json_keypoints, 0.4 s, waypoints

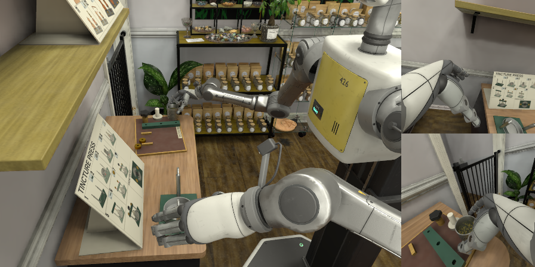R 527 -693 833, 69 29 -67, 39 -92 0, 54, tips 11 3 134, 16 99 135, 7 47 80, -11 43 71. L 563 311 1164, 16 -65 -74, -97 -24 0, 104, tips 9 10 133, 25 -112 135, 6 -113 135, -11 -113 131. Base. Camera 611 691 1600, -14 -82 -56, -99 15 2
{"right": {"points": [445.0, -728.0, 912.9, 512.8, -659.1, 832.8, 541.6, -726.9, 832.8], "thumb": [10.8, 3.0, 133.7], "index": [16.4, 98.7, 135.5], "middle": [6.7, 47.2, 80.3], "ring": [-10.8, 43.4, 70.9]}, "left": {"points": [543.0, 388.7, 1252.7, 502.7, 295.7, 1163.5, 622.7, 325.7, 1163.7], "thumb": [8.8, 10.0, 133.1], "index": [24.9, -112.4, 134.9], "middle": [6.5, -112.6, 135.3], "ring": [-11.4, -113.2, 131.3]}, "base": [0.0, 0.0, 0.000]}

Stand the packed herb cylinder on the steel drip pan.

{"right": {"points": [445.7, -729.0, 913.3, 514.6, -664.4, 832.9, 539.5, -721.7, 832.5], "thumb": [12.8, 12.1, 133.7], "index": [16.4, 90.0, 135.5], "middle": [7.0, 47.5, 80.2]}, "left": {"points": [543.3, 389.4, 1252.4, 502.9, 296.4, 1163.2, 622.9, 326.4, 1163.4], "thumb": [8.8, 9.9, 133.1], "middle": [6.5, -112.5, 135.3]}, "base": [-0.1, -0.3, 0.000]}
